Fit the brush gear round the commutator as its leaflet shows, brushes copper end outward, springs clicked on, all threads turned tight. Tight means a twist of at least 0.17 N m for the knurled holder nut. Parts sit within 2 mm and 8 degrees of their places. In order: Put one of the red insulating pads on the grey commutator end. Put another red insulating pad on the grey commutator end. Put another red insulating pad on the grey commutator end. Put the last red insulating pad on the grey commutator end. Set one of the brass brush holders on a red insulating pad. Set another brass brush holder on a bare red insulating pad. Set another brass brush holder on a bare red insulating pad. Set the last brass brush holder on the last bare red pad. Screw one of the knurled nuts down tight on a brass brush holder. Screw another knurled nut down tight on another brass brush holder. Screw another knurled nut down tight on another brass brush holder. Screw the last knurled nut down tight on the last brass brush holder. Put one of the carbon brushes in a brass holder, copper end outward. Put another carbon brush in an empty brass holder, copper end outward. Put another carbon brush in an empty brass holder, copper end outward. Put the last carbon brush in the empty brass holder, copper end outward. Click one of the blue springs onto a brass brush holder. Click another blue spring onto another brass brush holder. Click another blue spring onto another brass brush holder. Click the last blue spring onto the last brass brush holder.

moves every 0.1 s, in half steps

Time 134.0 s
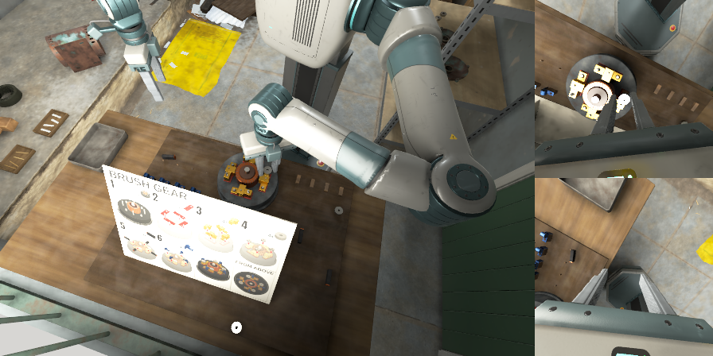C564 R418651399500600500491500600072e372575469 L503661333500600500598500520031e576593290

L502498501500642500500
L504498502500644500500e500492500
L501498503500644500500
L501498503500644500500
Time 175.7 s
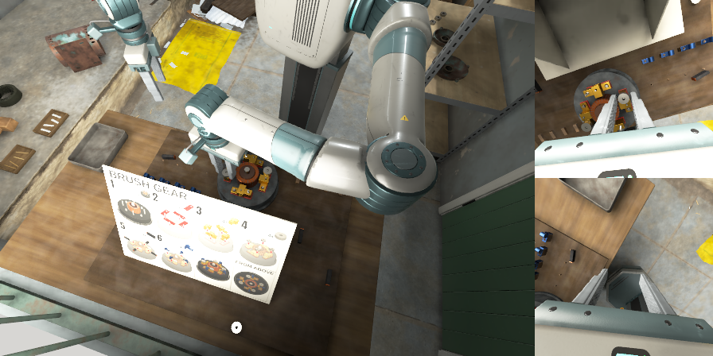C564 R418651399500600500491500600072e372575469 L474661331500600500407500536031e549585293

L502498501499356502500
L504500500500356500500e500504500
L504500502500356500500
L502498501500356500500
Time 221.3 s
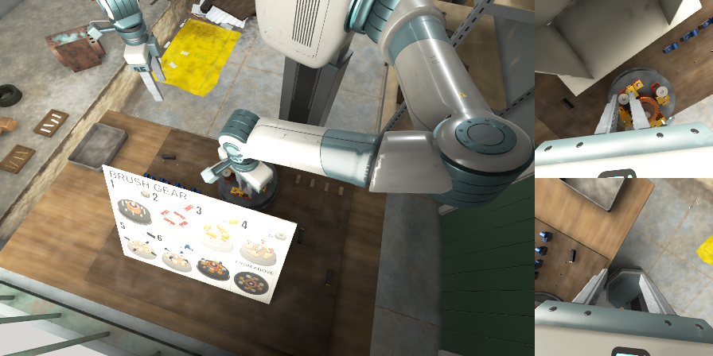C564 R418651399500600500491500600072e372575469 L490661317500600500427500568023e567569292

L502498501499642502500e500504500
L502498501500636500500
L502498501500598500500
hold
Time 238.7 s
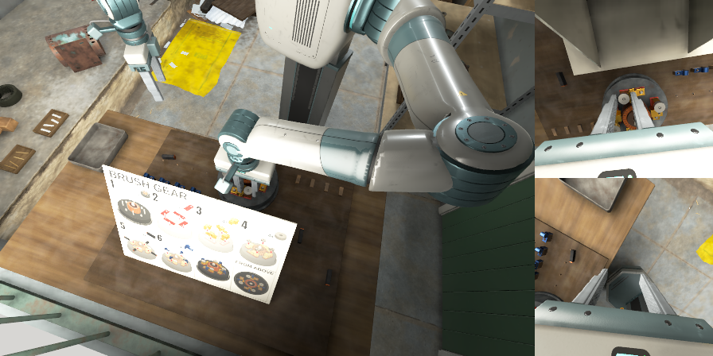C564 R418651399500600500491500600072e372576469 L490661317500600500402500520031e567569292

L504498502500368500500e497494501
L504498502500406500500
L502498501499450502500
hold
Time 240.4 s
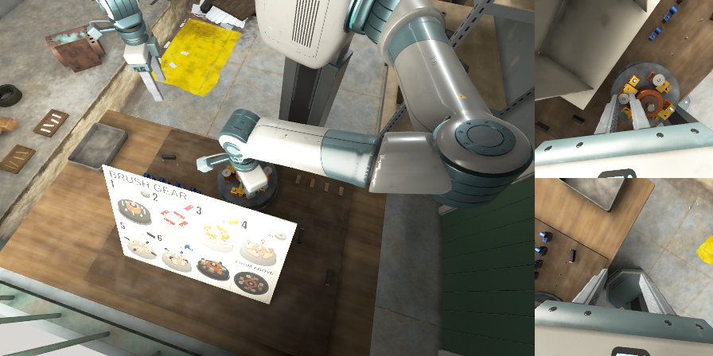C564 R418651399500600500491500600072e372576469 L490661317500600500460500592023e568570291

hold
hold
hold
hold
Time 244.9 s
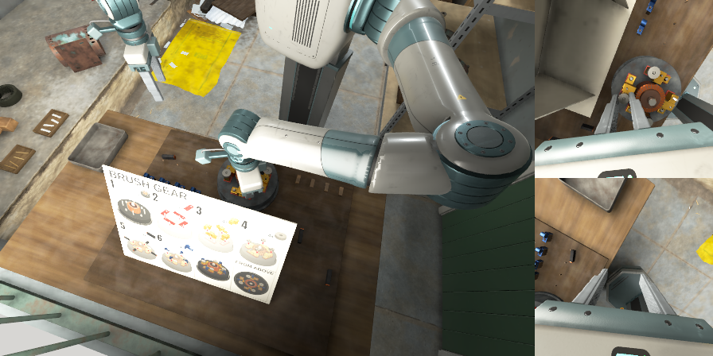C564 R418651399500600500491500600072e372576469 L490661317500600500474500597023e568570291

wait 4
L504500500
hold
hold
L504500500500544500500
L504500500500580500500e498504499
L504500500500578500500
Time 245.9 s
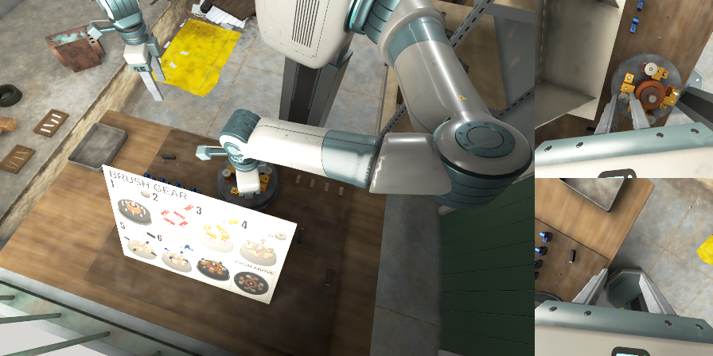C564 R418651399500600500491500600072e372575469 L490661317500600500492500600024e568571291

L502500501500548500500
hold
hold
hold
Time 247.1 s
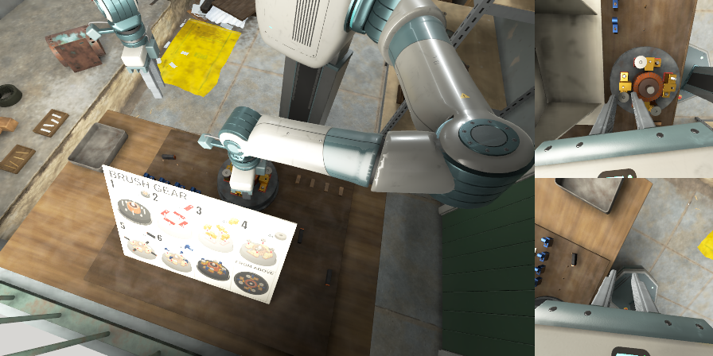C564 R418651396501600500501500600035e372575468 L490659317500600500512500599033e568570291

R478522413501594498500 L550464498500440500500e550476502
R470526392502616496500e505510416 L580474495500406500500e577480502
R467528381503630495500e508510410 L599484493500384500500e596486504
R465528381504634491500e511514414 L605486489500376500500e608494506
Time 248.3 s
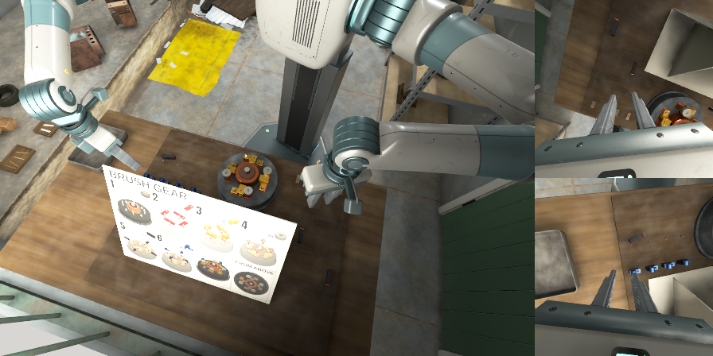C564 R403666340517599500582486444035e381584423 L536650305499600500402499478033e620569301

R498538368519632502500 L578488467500402500500e574514536
R502538377518622504500 L561490476501424498500
R506534392514606507500 L544492483501444498500
R506526414510582507500 L527494491498464499500
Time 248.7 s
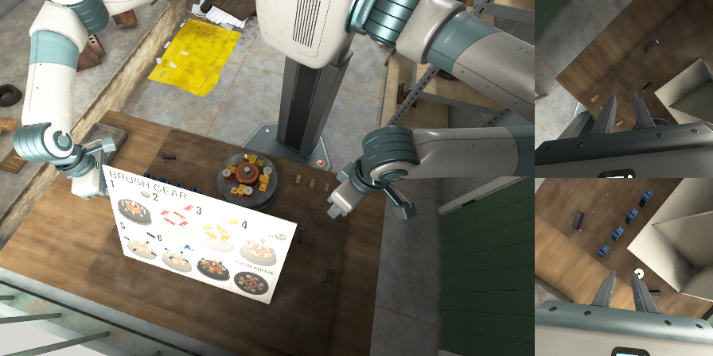C564 R403673319516599500524496403035e393588403 L547649300499600500425500434033e632571307

R506518438508560506500 L512496497498482499500
R503510462505538504500
L500496504
hold
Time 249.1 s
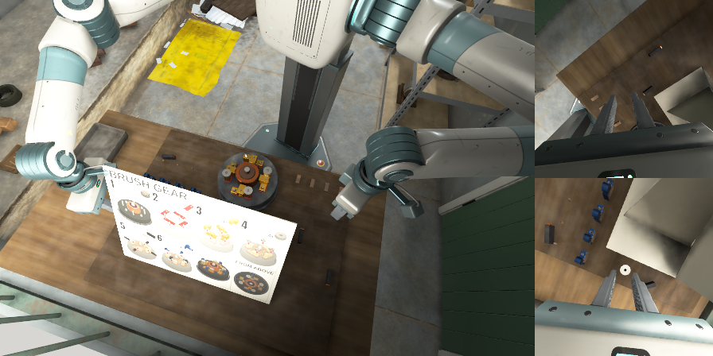C564 R404676310513599500496501400035e401590393 L549648299500600500430500428033e633572308

hold
R501498503
hold
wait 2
R498498504 L496498503
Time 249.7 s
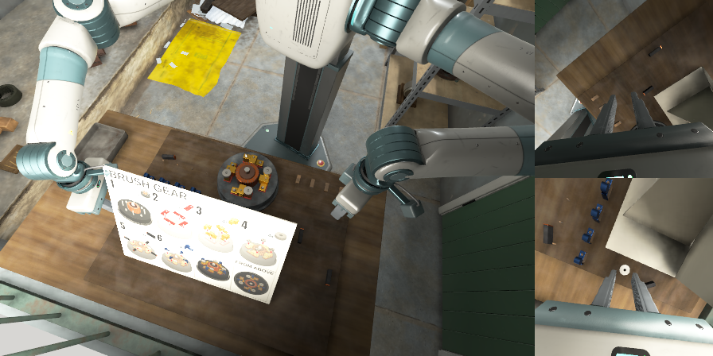C564 R404676310513599500496500400035e401590393 L549648300500600500430500428033e633572308

R497498505
hold
R499498506
L498498504
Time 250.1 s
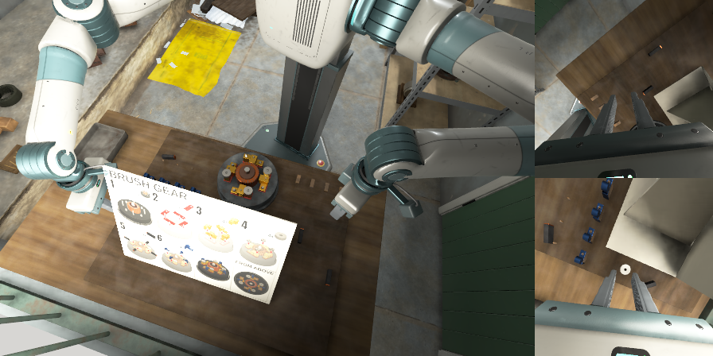C564 R403676310513599500496500400035e401590394 L548648300500600500430500428033e633572308

hold
hold
R508510502
R515524501
R519530498
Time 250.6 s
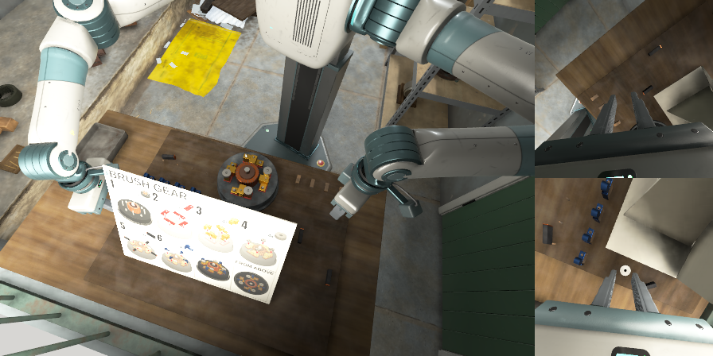C564 R404677310513599500496500400035e401591394 L548648300500600500430500428033e633571308

R516526499
R511516501
hold
hold
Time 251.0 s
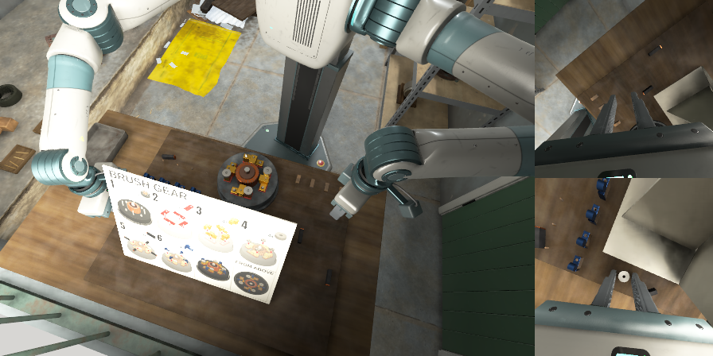C564 R406681309513599500496500400035e402593393 L548648300500600500430500428033e633571308

hold
R501498503500502500465
hold
hold
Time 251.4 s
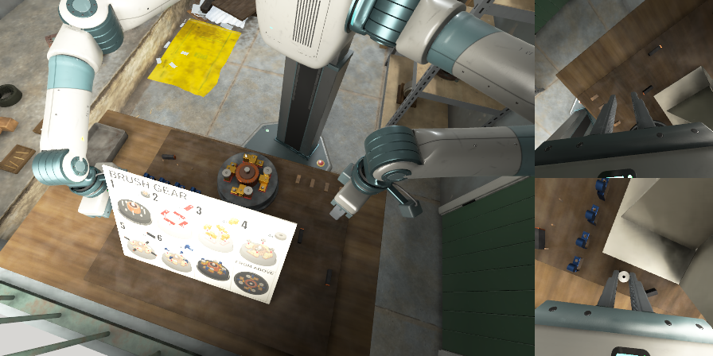C564 R407681309513599500496500400023e402593393 L548648300500600500430500428033e633571308

hold
R498494504
R490480506
R480464515497494501500
R474448541489470499500
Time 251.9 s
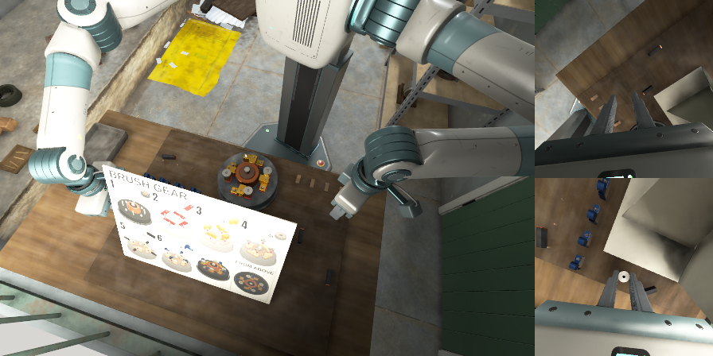C564 R405679310513599500496500400023e401591394 L548648300500600500430500428033e633571308

R474442567483442498500
R483442590476410499500
R497446597471390499500
R516452595470378503500
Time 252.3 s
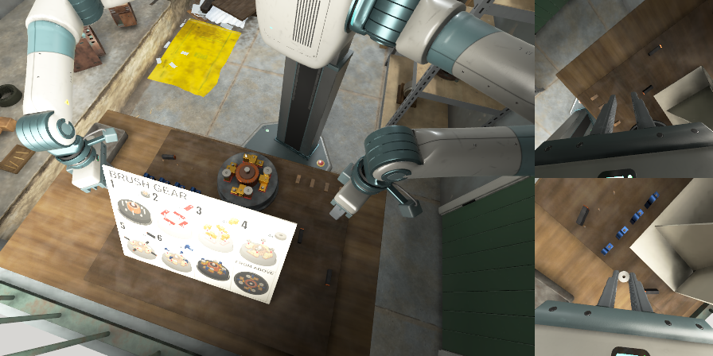C564 R402671320513599494530490405023e388585410 L548648300500600500430500428033e633571308

R529458583470374507500
R544462570472372511500
R551466560473372514500e475492557
R560470549475372515500e484492537
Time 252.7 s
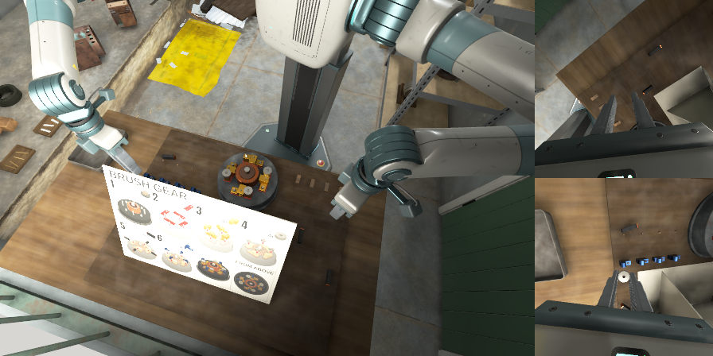C564 R407664333515598487586480452023e380583426 L548648300500600500430500428033e633572308

R566472543476372517500e490492524
R574474536478372518500e496490513
R575476532478372518500 Le495500497
R581478526480372519500
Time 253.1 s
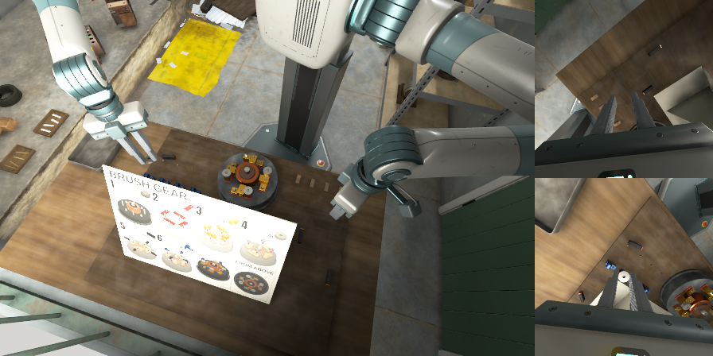C564 R419659341515598485593491535023e378581430 L548649300500600500430500428033e633572308

R585478521481372520500
R589482519481372522500
R589484514481372522500 L501498503
R592486512483372521500
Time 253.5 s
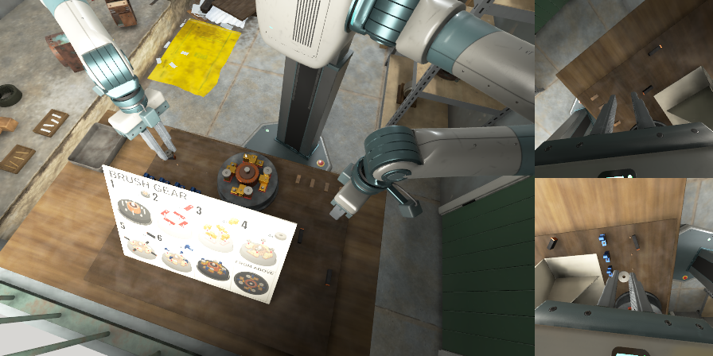C564 R434656344514598485545507589023e380580426 L548648300500600500430500428033e633571308

R593486510483372521500e526490446
R594488508485372522500e528490442
R594490508485372522500e532488440
R595490506486372520500e540490432
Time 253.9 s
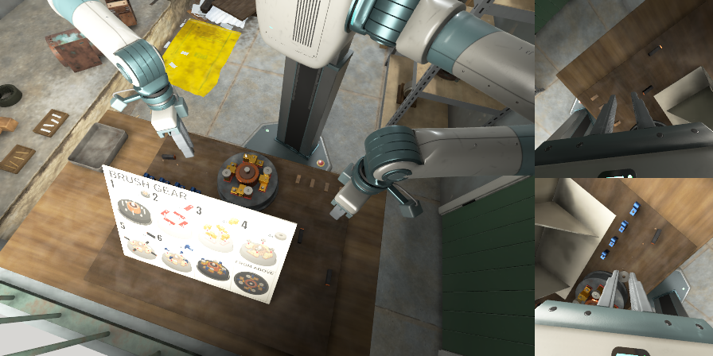C564 R449654344513598486471517594023e384578417 L548648300500600500430500428033e633571308

R594492503486372520500e542490432
R594494503489372519500e545490431
R593494505489372519500e550490429
R590496506489372519500e551492431
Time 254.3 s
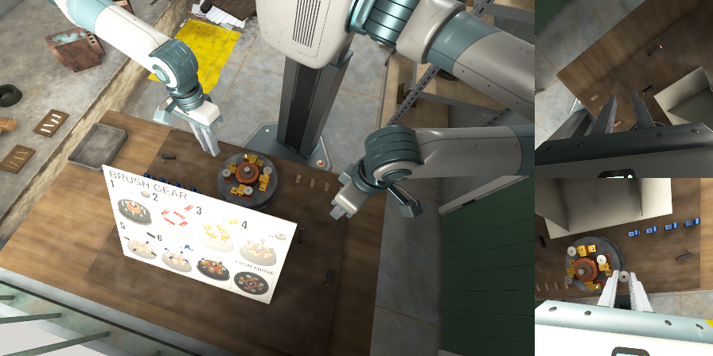C564 R463653345512599487419517556023e392576405 L548648300500600500430500428033e633571308

R588496507489372519500e555490433
R585496508489374517500
R579498507490380515500
R569502509491394514500
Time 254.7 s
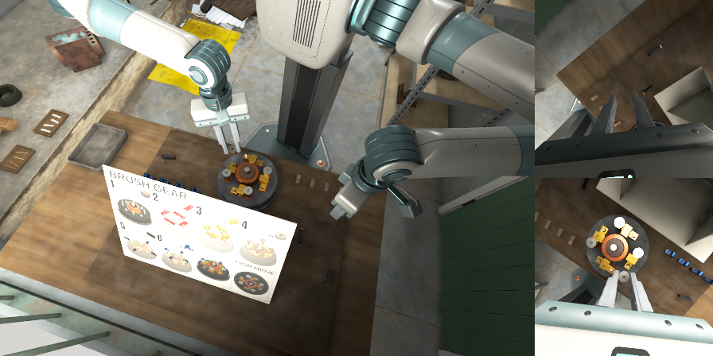C564 R480653345509599489403507477023e401574395 L548648300500600500430500428033e633572308

R554510508492412512500
R536518509494440508500
R520522505497464505500
R509518504
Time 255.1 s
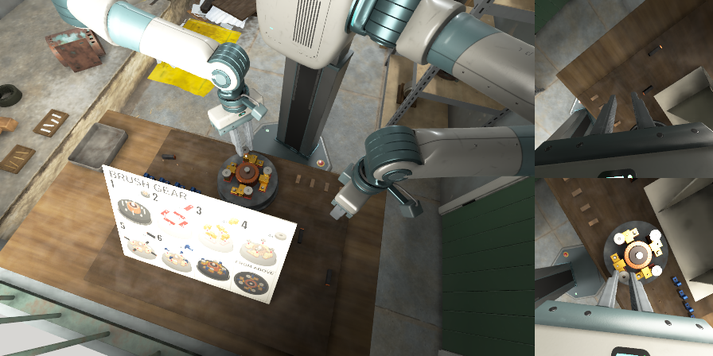C564 R487656346508599490420500440023e406576389 L548648300500600500430500428033e632572308

R503508504500494500500
hold
hold
hold
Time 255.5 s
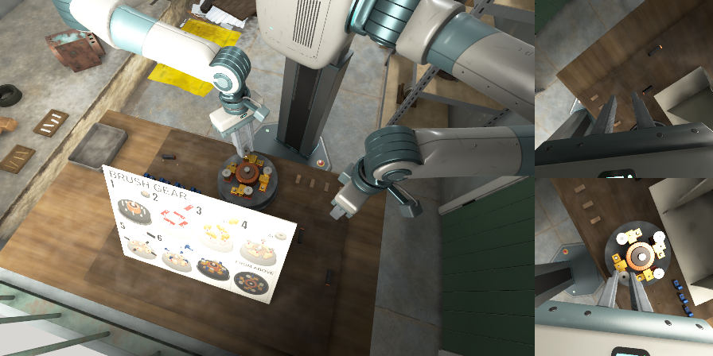C564 R487657346508599490422500437023e406577389 L548648300500600500430500428033e632572308

R498500504500482500500
R498504504500468500500e496500503
R498506504500468500500
R498508504
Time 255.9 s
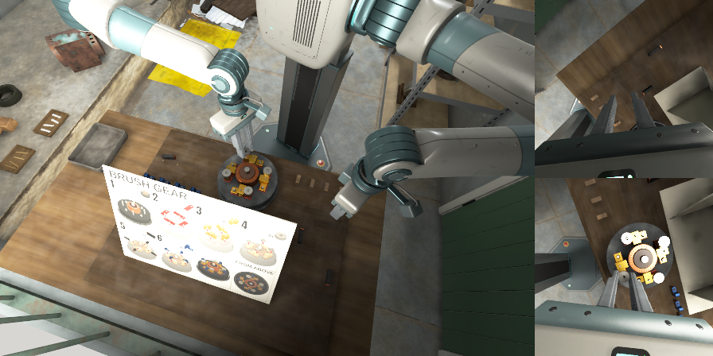C564 R487658346510599491432500427023e406577389 L548648300500600500430500428033e632571308

R498510504
R498510504
hold
hold
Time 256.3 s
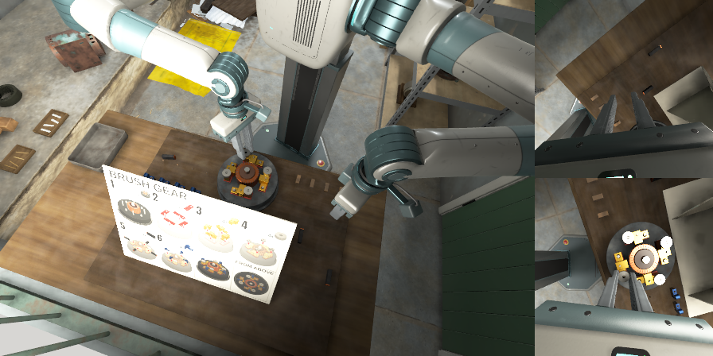C564 R487659347510599491433500426023e406578389 L548648300500600500430500428033e632571308

hold
R501498503
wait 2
R499502502
R499506502498506499500
R501508503498542499500
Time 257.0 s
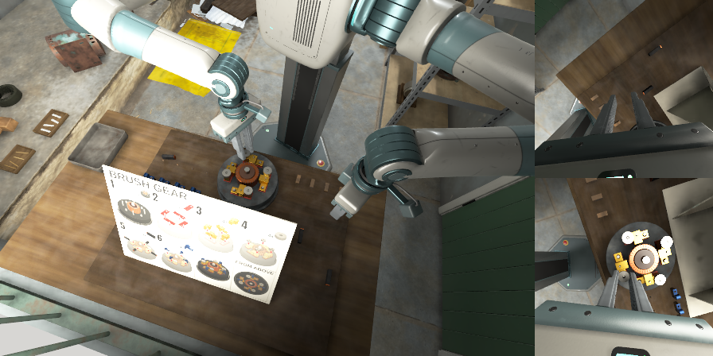C564 R487660347510599491431500427023e406578389 L548648300500600500430500428033e632571308

R500504504500582500500
R499500502500612500500
R499500502500624500500e518518482
R499500502500628500500
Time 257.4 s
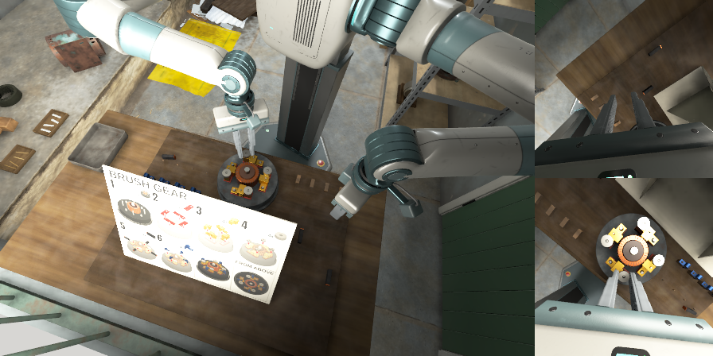C564 R487660347504599487404500472023e408579387 L548648300500600500430500428033e632571308

R499500502500630500500
R499500502500634500500
R499500502500638500500
R499498502500640500500
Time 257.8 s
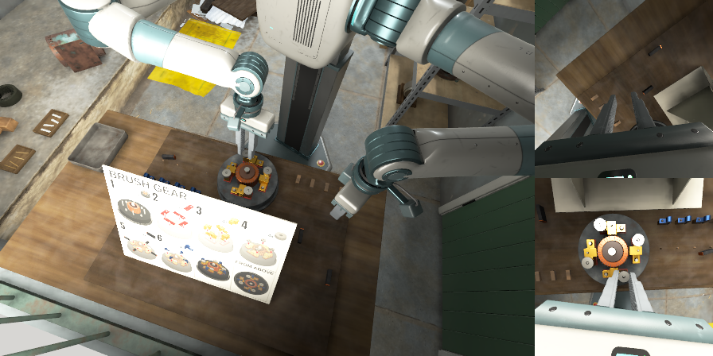C564 R487661347493599489417500555023e413581383 L548648300500600500430500428033e632571308

R499498502498642499500
R499498502498642499500
R499498502498642499500
R499498502498640499500
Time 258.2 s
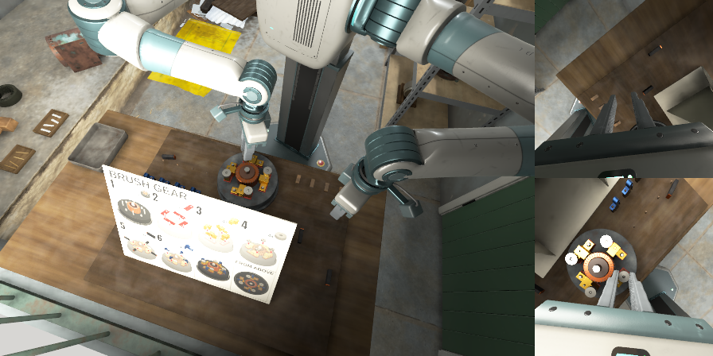C564 R487661347488599497474500596023e417584380 L548648300500600500430500428033e632571307

R499498502498640499500e516510490
R499498502500642500500
R499498502499642502500
R499498502499642502500
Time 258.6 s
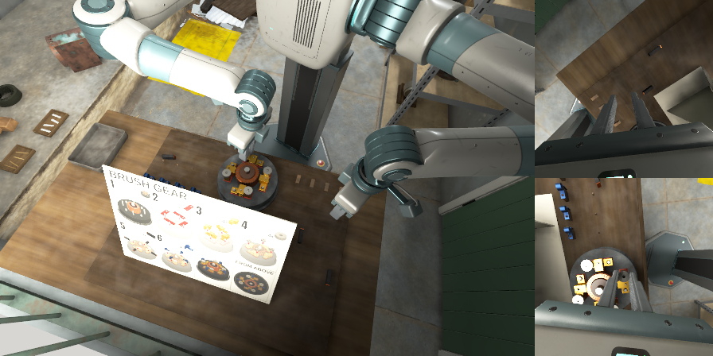C564 R487661347490599508561500579023e419585379 L548648300500600500430500428033e632572308

R499498502497640501500
R499498502497640501500
R499498502497640501500
R499498502499642502500
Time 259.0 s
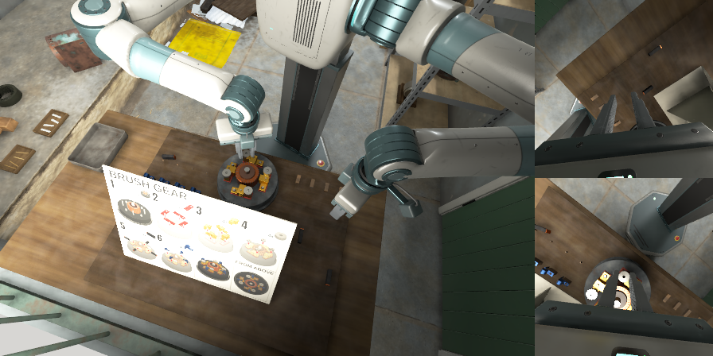C564 R487661347498599513598500520023e416587381 L548648300500600500430500428033e632572308

R499498502500642500500
R499498502500642500500
R499498502499640502500
R499498502499640502500
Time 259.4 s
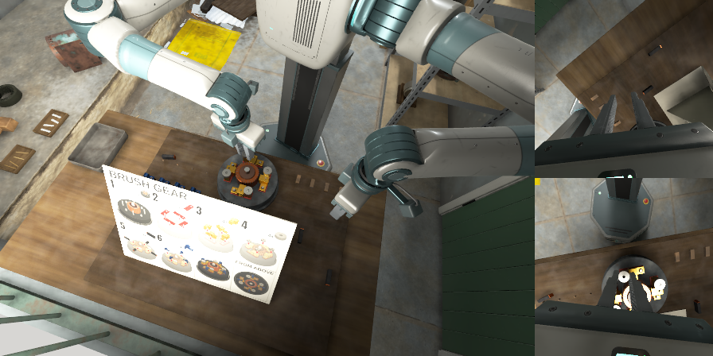C564 R487661347509599510575500434023e410589385 L548648300500600500430500428033e633572308

R499498502500638500500e470492525
R499498502500616500500
R499496502500574500500
hold
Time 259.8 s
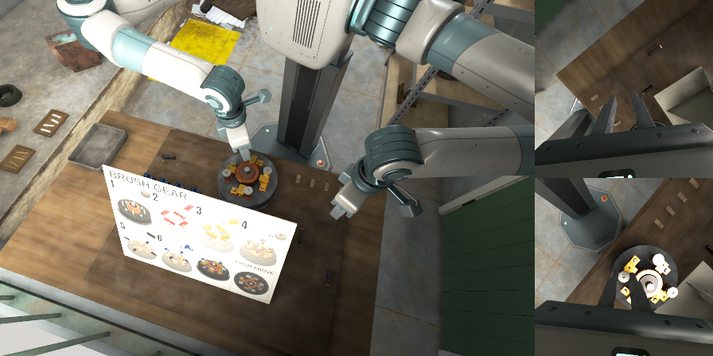C564 R487661347513599503526500404023e406588388 L548648300500600500430500428033e633572308

hold
hold
hold
R499498502499454502510
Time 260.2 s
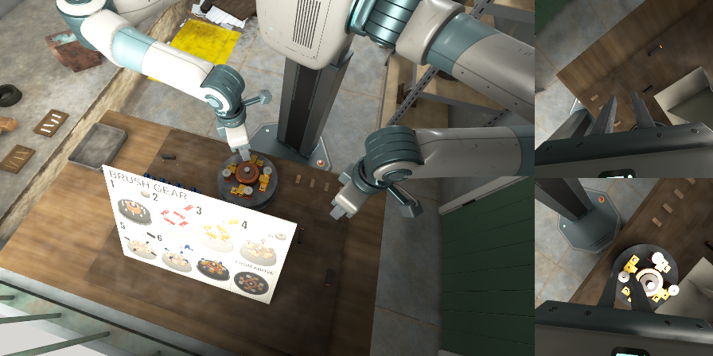C564 R487661347513599503522500402023e406587388 L548648300500600500430500428033e633572308

R499498502498410504508
R500498504498374504500
R500498504498362504500
R500498504496360503500
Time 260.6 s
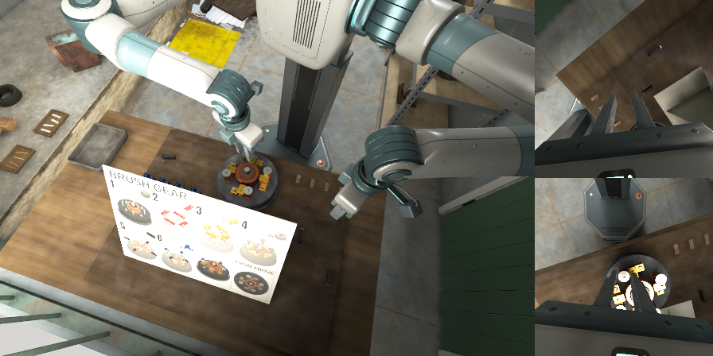C564 R487660346508599508573500431031e410587385 L548648300500600500430500428033e633572308

R501500503497360501500
R501500503497360501500
R499500502497360501500
R498498504496360500500
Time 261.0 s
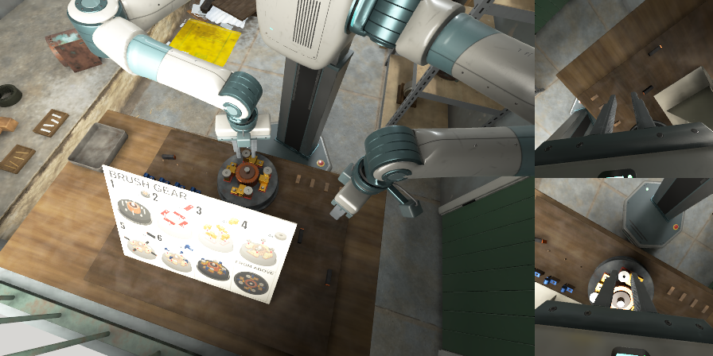C564 R487661346498600509599500516031e414587382 L548648300500600500430500428033e632572308

R498498504496358498500e511490492
R500498504496358498500
R499498502496360498500
R501500503497360496500
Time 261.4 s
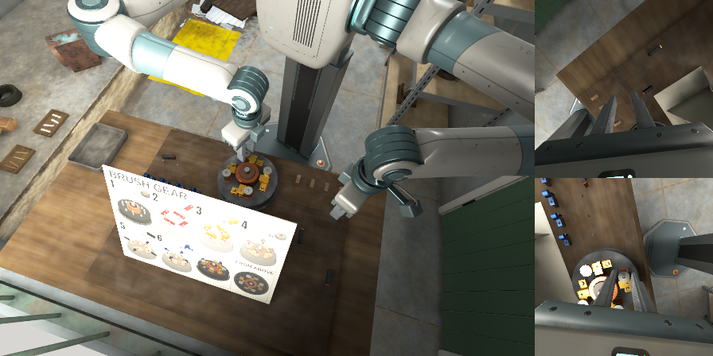C564 R487661347494600504556500583031e415585381 L548648300500600500430500428033e632571307

R499498502499360497500
R499498502499360497500
R501498503501360498500
R501498503501360498500
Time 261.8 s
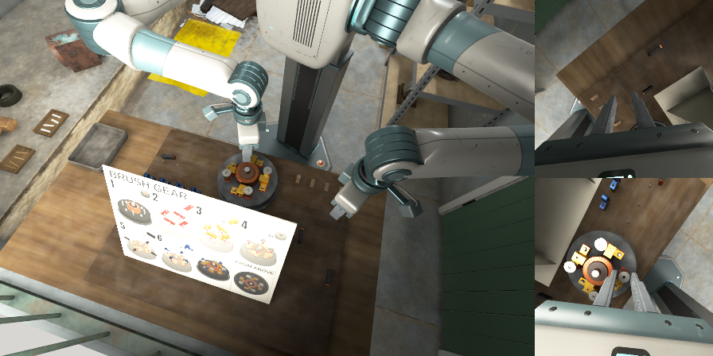C564 R487661346495600499488500599031e414585382 L548648300500600500430500428033e632571307

R501498503502360496500
R498498504502360496500
R498500504504360497500e486494511
R498500504503360499500
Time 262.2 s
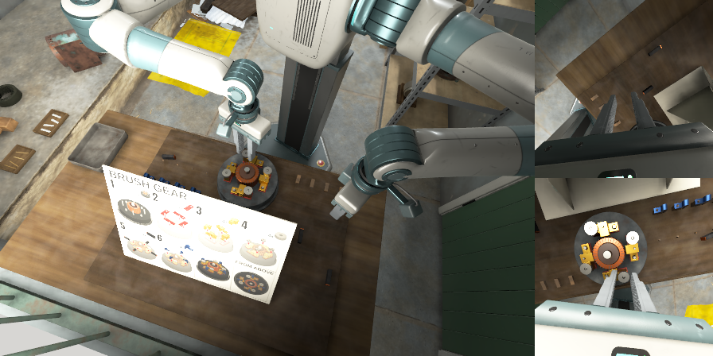C564 R487661347499600497414500551031e412585384 L548648300500600500430500428033e632571308

R501498503503358499500
R501498503504358500500
R501498503504358502500
R501500503504360502500
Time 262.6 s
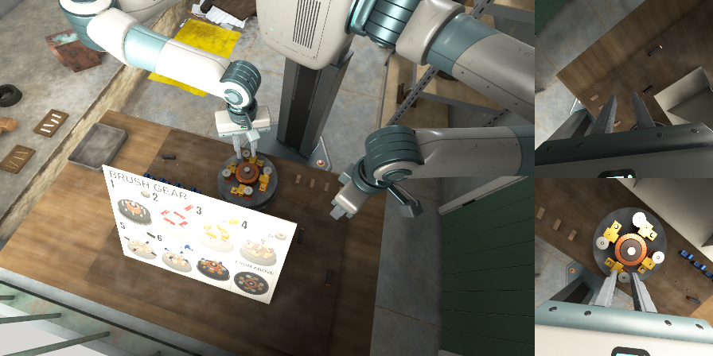C564 R487661346500600499404500472031e411584384 L548648300500600500430500428033e633572308

R501498503502368501500
R499498502502406501500
R499498502500448500500
hold
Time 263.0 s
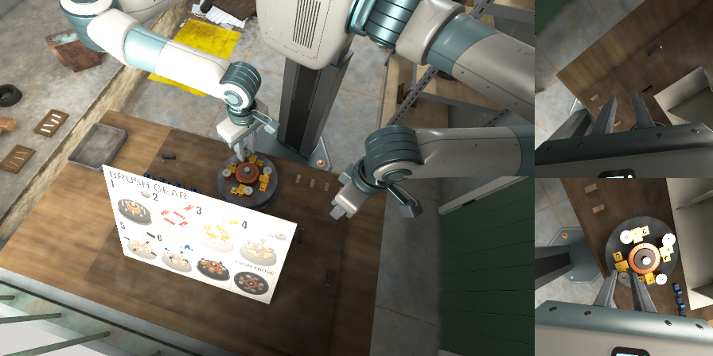C564 R487661346500600500430500428031e411584384 L548648300500600500430500428033e633572308

hold
hold
hold
R500498504500546500469e506494496
R500498504500592500500
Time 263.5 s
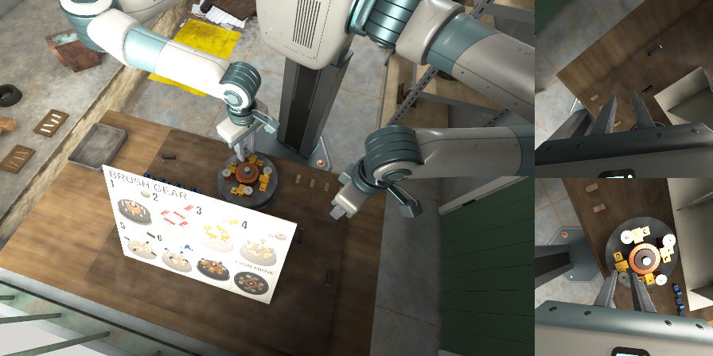C564 R487661346500600500427500431024e411584384 L548648300500600500430500428033e633572308

R498498504500630500500
R498498504500640500500
R498498504500644500500
R500498504500644500500
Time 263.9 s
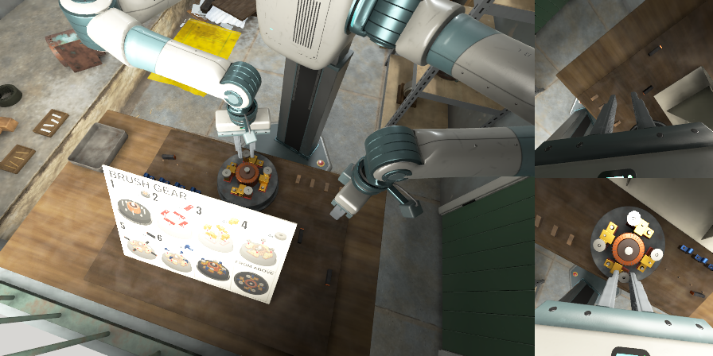C564 R487661346500600500400500501023e411584384 L548648300500600500430500428033e633572308

R500498504500644500500
R501498503500644500500
R501498503500644500500
R501498503500644500500
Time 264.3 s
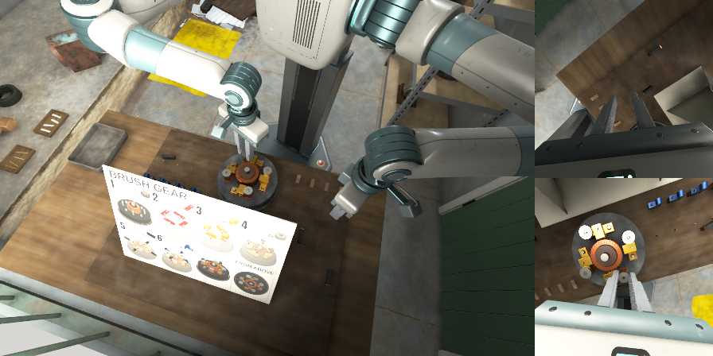C564 R487661346500600500434500575023e412585384 L548648300500600500430500428033e633572308

R501498503498644499500e497500501
R501498503498644499500
R501498503498644499500
R501498503498644499500
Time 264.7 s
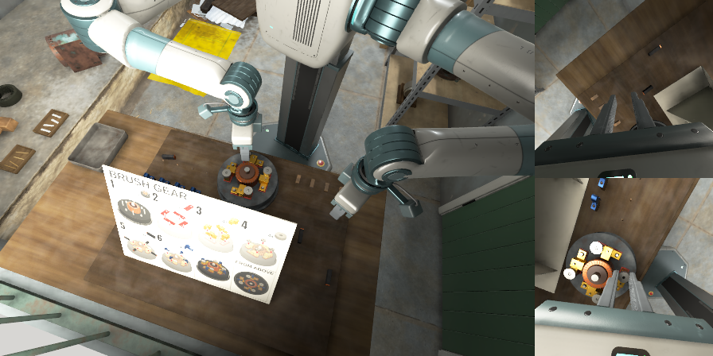C564 R487661347500600500500500600023e412585384 L548648300500600500430500428033e632571307

R501498503498644499500
R501498503498644499500e498504499
R502498501498644499500
R502498501498644499500
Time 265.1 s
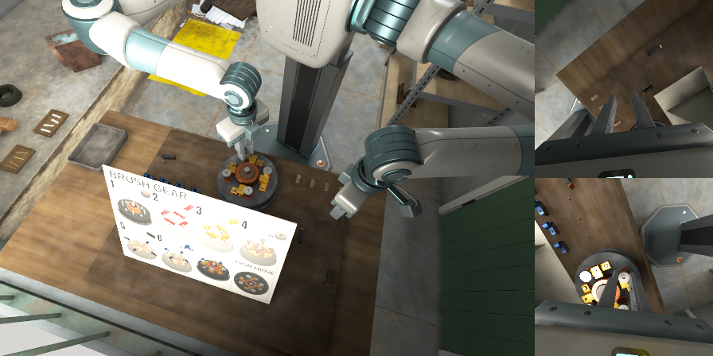C564 R487661347500600500574500567023e412586384 L548648300500600500430500428033e632571308

R502498501498644499500
R500498500498644499500e501502498
R500498500498644499500
R500498500498646499500
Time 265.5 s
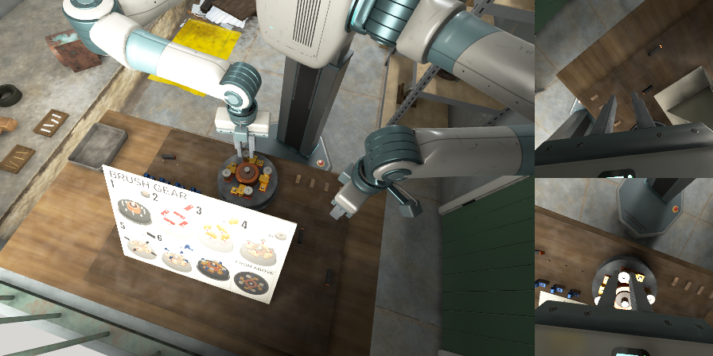C564 R487661347500600500598500480023e411586384 L548648300500600500430500428033e632571308

R500496500498646499500
R499496502498644499500
R499496502498644499500
R499496502499636502500
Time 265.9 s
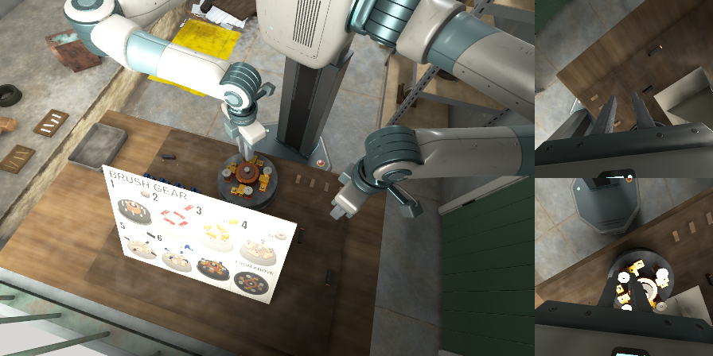C564 R487661347500600500550500414023e411588384 L548648300500600500430500428033e632571308

R499496502499598502500
R499496502499554502500
hold
hold
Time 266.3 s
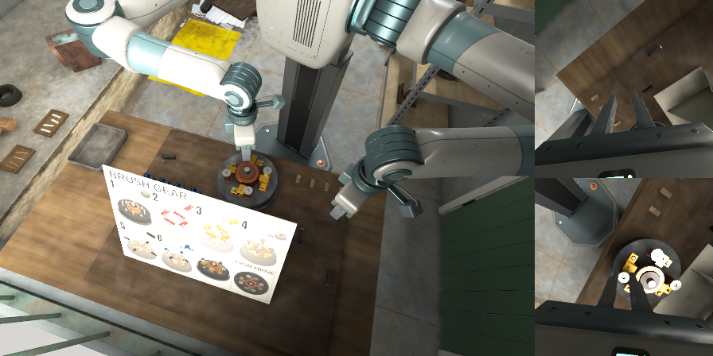C564 R488661347500600500509500400023e411588384 L548648300500600500430500428033e632571308

hold
hold
R499496502498454499510e500490500
R499496502500406500508
